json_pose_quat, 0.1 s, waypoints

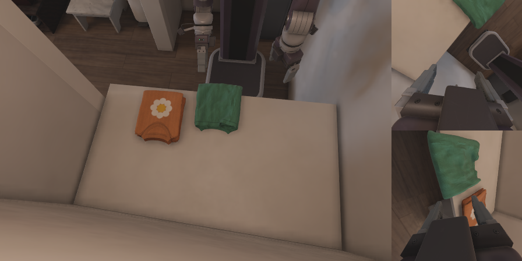R 406 -128 96, 69 5 -72, 72 4 69, 70. L 421 162 150, 0 0 -100, -86 -51 0, 94. Base. Camera 960 9 916, -32 -14 -94, -16 98 -9
{"right": {"position": [0.406, -0.128, 0.096], "rotation": [0.252, 0.636, 0.677, 0.272], "gripper": 0.070}, "left": {"position": [0.421, 0.162, 0.150], "rotation": [0.000, 0.869, -0.495, 0.000], "gripper": 0.094}, "base": [0.000, 0.000, 0.000]}

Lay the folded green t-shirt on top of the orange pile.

{"right": {"position": [0.398, -0.093, 0.063], "rotation": [0.318, 0.606, 0.647, 0.337]}, "left": {"position": [0.422, 0.162, 0.149]}}
